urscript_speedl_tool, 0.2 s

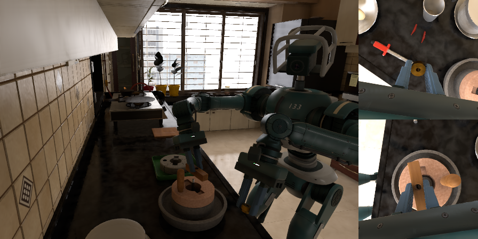R 63 391 750, 23 89 -38, -85 -1 -53, 22. L 171 366 505, -31 92 -23, -61 -1 79, 27. Base. Camera 552, 0 28 96, 100 -1 0

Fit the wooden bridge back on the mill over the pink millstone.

speedl(in_tool([-0.010, 0.030, 0.018, 0.00, 0.00, 0.00]), a=5) # right
rq_move(254) # right
speedl(in_tool([0.000, 0.000, 0.000, 0.00, 0.00, 0.00]), a=5) # left
rq_move(255) # left
set_base([0.000, 0.000, 0.00])
